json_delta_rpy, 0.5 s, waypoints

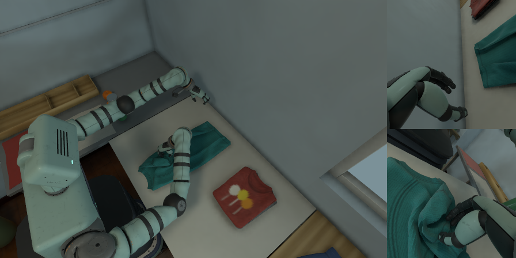R 462 78 34, 0 0 -100, -79 62 0, 23, tips 13 21 104, 18 57 105, 3 56 105. L 750 201 150, 15 13 -98, -65 76 0, 40, tips 13 -13 105, 18 -66 105, 4 -65 105. Base. Camera 347 -417 980, 28 49 -83, 84 -54 -3

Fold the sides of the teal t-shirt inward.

{"right": {"position": {"x": 0.0, "y": 0.0, "z": 0.1}, "grip": 0.13, "thumb": {"thumb_x": 0.0, "thumb_y": 4.2, "thumb_z": 0.0}, "index": {"index_x": 0.0, "index_y": -7.5, "index_z": 0.0}, "middle": {"middle_x": 0.0, "middle_y": -9.3, "middle_z": 0.1}}, "left": {"position": {"x": 0.0, "y": -0.1, "z": 0.0}, "thumb": {"thumb_x": 0.0, "thumb_y": -0.1, "thumb_z": 0.0}, "index": {"index_x": 0.0, "index_y": -0.1, "index_z": 0.0}, "middle": {"middle_x": -0.5, "middle_y": -0.6, "middle_z": 0.3}}}
